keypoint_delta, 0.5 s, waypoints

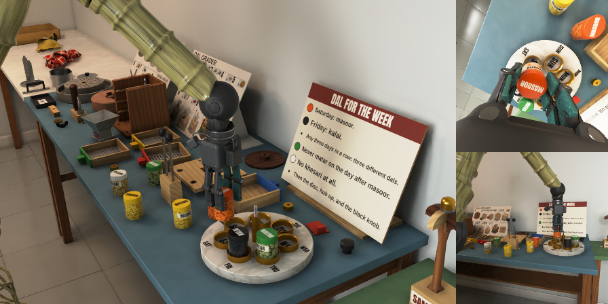R -37 602 1076, 0 100 0, 67 0 74, 46. Base. Camera 757, -2 41 91, 100 4 0

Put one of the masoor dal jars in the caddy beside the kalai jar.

R500528500505499504498499496 B500500500
